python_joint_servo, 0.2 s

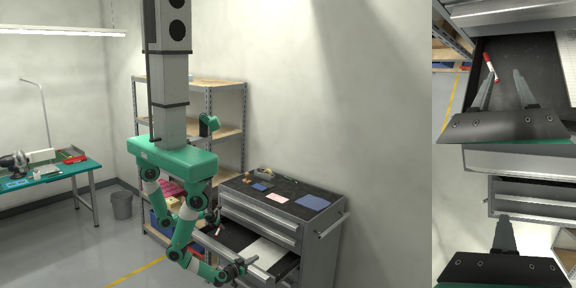R joints 54 -27 93 -72 54 60, 297 -293 357, 100 -7 0, 7 100 0, 0. L joints -26 7 92 151 67 37, 433 112 295, 65 18 -74, 16 -98 -10, 42. Torso joints 247. Base. Camera -786 -1131 1390, 66 69 -30, 73 -69 1
right.servo_j([0.945, -0.472, 1.626, -1.248, 0.940, 1.049])
right.gripper.move(0.000)
left.servo_j([-0.447, 0.115, 1.608, 2.633, 1.170, 0.637])
left.gripper.move(0.042)
torso.move(0.247)
base.move(0.000, 0.000, 0.000)

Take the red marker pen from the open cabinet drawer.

right.servo_j([0.945, -0.474, 1.635, -1.253, 0.938, 1.057])
left.servo_j([-0.448, 0.115, 1.614, 2.635, 1.176, 0.633])
torso.move(0.237)
